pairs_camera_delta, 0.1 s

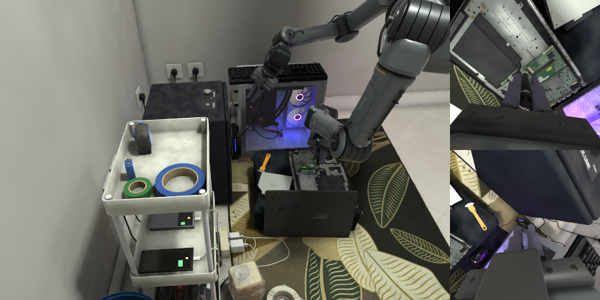R 114 -223 1432, -46 65 60, -74 -65 14, 14. L 389 35 1410, 4 79 61, -58 -48 65, 20. Base. Camera 1138, -4 -79 -61

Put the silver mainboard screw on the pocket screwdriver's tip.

R: position x=+0 y=+0 z=+0 | L: position x=-1 y=-2 z=+0 rotation rx=-1.0 ry=-21.7 rz=-16.9 grip=-20 | base forward=+0 left=+0 turn_left=+0.0
